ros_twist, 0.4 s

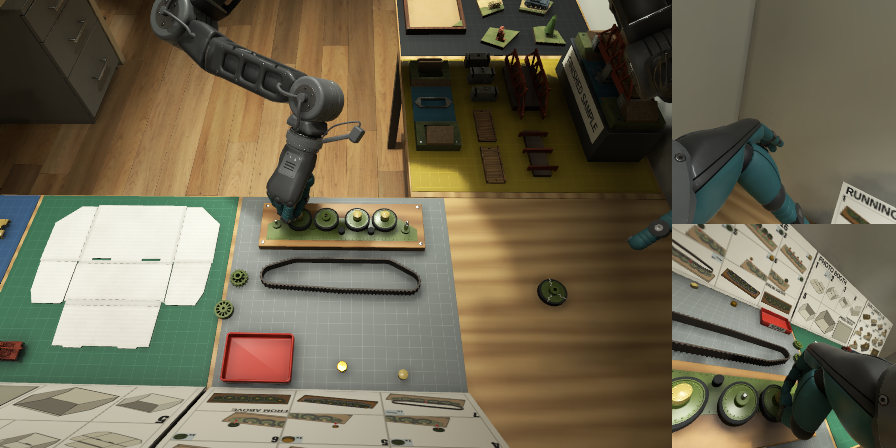R 480 -268 45, 5 -3 -100, 87 -49 6, 0, tips 16 40 106, 19 50 107, 6 44 66, -10 42 58. L 751 164 371, 59 -51 -63, -73 -67 -15, 96, tips 15 12 123, 21 -106 124, 4 -106 125, -13 -107 122. Base. Camera 926 -165 748, -52 -3 -86, -2 100 -2

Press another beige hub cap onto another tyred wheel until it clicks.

right_twist: {linear: {x: 0.002, y: 0.002, z: 0.010}, angular: {x: 0.01, y: -0.02, z: 0.00}}
right_gripper: {position: 0.000}
right_thumb: {thumb_x: 0.000, thumb_y: 0.000, thumb_z: 0.000}
right_index: {index_x: 0.000, index_y: 0.000, index_z: 0.000}
right_middle: {middle_x: 0.000, middle_y: 0.003, middle_z: -0.007}
right_ring: {ring_x: -0.003, ring_y: 0.003, ring_z: -0.005}
left_twist: {linear: {x: 0.000, y: 0.000, z: 0.000}, angular: {x: 0.00, y: 0.00, z: 0.00}}
left_gripper: {position: 0.096}
left_thumb: {thumb_x: 0.000, thumb_y: 0.000, thumb_z: 0.000}
left_index: {index_x: 0.000, index_y: 0.000, index_z: 0.000}
left_middle: {middle_x: 0.000, middle_y: 0.000, middle_z: 0.000}
left_ring: {ring_x: 0.000, ring_y: 0.000, ring_z: 0.000}
cmd_vel: {linear: {x: 0.000, y: 0.000}, angular: {z: 0.000}}
